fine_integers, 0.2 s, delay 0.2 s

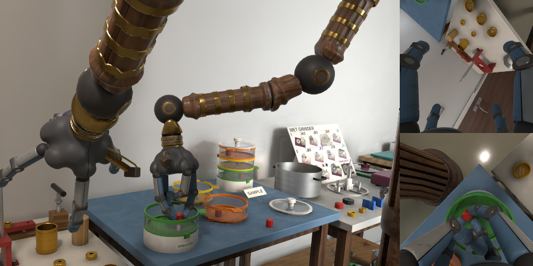R 483 130 95, -23 8 -97, 92 -30 -24, 0, tips 0 34 122, 18 1 181, 0 27 179, -18 2 181. L 524 468 261, 72 -26 -64, -60 22 -77, 195, tips 0 110 179, 110 0 179, 0 -110 179, -110 0 179. Base. Camera -137 949 480, 56 -81 -16, -82 -57 5
48346,12978,9472,-23744,-17237,2117,0,0,3427,12221,1817,99,18108,-1,2744,17892,-1777,214,18128,52370,46785,26072,-14212,20242,-9513,19540,0,10973,17884,10980,-1,17880,0,-10978,17881,-10980,2,17880,0,0,0

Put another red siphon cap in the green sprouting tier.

48377,12999,7619,-23761,-17236,2059,0,0,3431,12214,387,104,17361,-1,2681,17859,-261,192,17332,52353,46796,26073,-14208,20240,-9510,19540,0,10975,17883,10981,-1,17879,0,-10978,17882,-10983,2,17879,-1,-8,0
